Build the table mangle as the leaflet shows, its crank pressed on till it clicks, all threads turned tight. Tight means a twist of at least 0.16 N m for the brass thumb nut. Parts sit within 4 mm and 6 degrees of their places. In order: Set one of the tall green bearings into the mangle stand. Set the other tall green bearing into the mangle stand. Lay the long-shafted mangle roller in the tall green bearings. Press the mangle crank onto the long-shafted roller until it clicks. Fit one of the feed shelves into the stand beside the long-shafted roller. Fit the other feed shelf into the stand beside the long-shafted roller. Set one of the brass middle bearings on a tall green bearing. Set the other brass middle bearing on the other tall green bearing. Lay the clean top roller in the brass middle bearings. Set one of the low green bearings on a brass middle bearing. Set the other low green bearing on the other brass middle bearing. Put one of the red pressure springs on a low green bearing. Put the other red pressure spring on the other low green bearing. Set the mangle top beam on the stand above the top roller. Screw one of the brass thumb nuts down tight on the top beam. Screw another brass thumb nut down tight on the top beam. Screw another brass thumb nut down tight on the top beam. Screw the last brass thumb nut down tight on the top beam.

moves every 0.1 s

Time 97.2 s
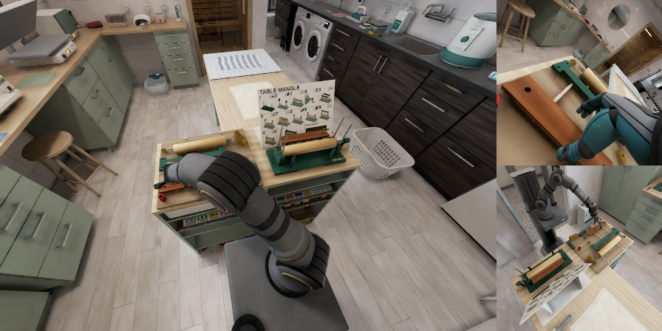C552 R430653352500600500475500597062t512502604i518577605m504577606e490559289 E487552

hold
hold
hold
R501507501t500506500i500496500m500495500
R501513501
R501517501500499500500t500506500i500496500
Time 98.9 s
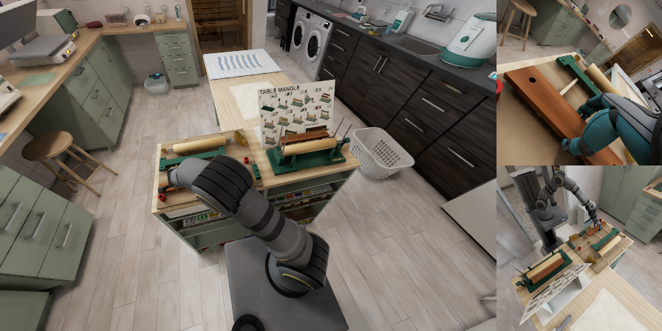C552 R431659352500600500474500597041t513513604i518566605m504567605e487562289 E487552

R502484501m500491498
R506469500
R521461500t501522496
R537462499
R553470499
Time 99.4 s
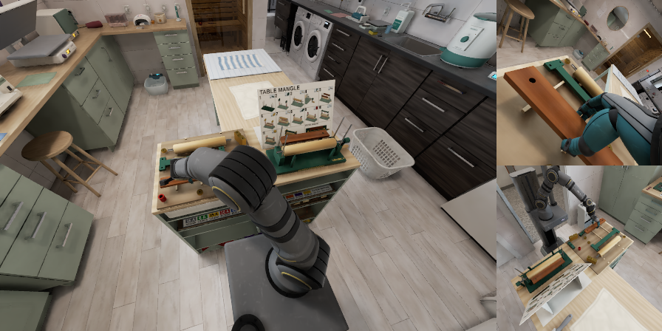C552 R439645352499600500474500597040t513513605i517566605m504566605e496554287 E487552

R561479499500501499500
R565484499
R566486499
R566486499
R566487498
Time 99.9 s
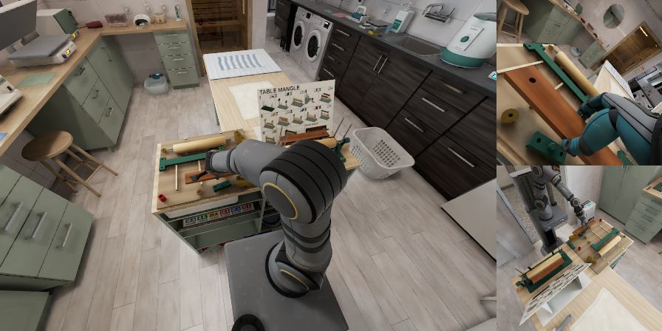C552 R468638351500600501475499597040t513513605i517566605m504566605e515544280 E487552

R566486499
R566486499499501500500
R565486499
R565486499
R565486499
